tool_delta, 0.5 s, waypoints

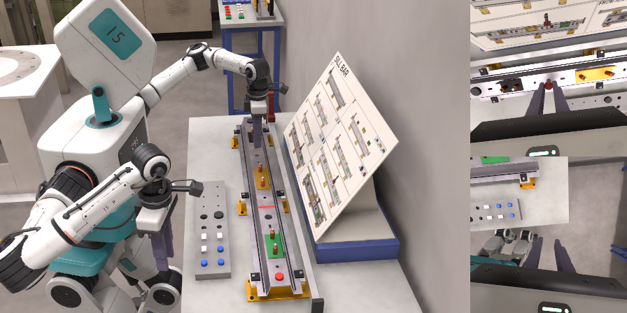R -177 768 764, 0 100 0, -17 0 -98, 31. L 51 840 1374, -1 100 0, 6 0 -100, 20. Base. Camera 982, -2 55 84, 100 3 0

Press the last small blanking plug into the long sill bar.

R500500500 L499500515500500500480 B500500500
